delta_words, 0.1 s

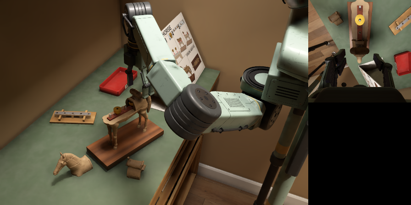R -36 571 841, 0 100 0, -69 0 72, 76. Base. Camera 792, 1 60 80, 100 -2 0

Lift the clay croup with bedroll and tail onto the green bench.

R down 31 tipaway 0 close 5 B500500500
